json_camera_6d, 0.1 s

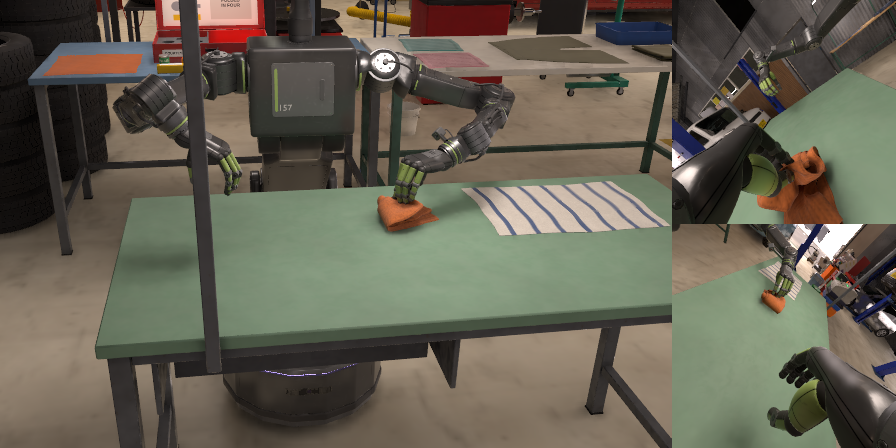R -252 -78 1493, -1 91 42, 100 -3 9, 44, tips 15 17 124, 21 76 125, 4 76 125, -13 77 122, -27 79 109. L 152 -66 1702, -45 88 17, 77 28 58, 1, tips 13 -37 125, 22 -53 127, 1 -52 127, -13 -48 122, -28 -49 109. Base. Camera 1529, 1 -90 -43
{"right": {"position": [-0.252, -0.078, 1.493], "rotation": [-0.092, -0.423, 0.901, 0.996, -0.027, 0.089], "gripper": 0.044, "thumb": [0.015, 0.017, 0.124], "index": [0.021, 0.076, 0.125], "middle": [0.004, 0.076, 0.125], "ring": [-0.013, 0.077, 0.122], "little": [-0.027, 0.079, 0.109]}, "left": {"position": [0.152, -0.066, 1.702], "rotation": [-0.461, -0.385, 0.800, 0.768, 0.279, 0.577], "gripper": 0.001, "thumb": [0.013, -0.037, 0.125], "index": [0.022, -0.053, 0.127], "middle": [0.001, -0.052, 0.127], "ring": [-0.013, -0.048, 0.122], "little": [-0.028, -0.049, 0.109]}, "base": [0.000, 0.000, 0.000]}

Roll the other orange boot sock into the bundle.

{"right": {"position": [-0.252, -0.078, 1.493], "rotation": [-0.093, -0.423, 0.901, 0.996, -0.027, 0.090], "gripper": 0.044, "thumb": [0.015, 0.016, 0.124], "index": [0.021, 0.076, 0.125], "middle": [0.004, 0.077, 0.125], "ring": [-0.013, 0.077, 0.122], "little": [-0.027, 0.079, 0.110]}, "left": {"position": [0.157, -0.056, 1.708], "rotation": [-0.521, -0.372, 0.768, 0.673, 0.375, 0.638], "gripper": 0.000, "thumb": [0.020, -0.075, 0.104], "index": [0.018, -0.027, 0.114], "middle": [0.005, -0.038, 0.119], "ring": [-0.013, -0.048, 0.122], "little": [-0.028, -0.050, 0.109]}, "base": [0.000, 0.000, 0.000]}
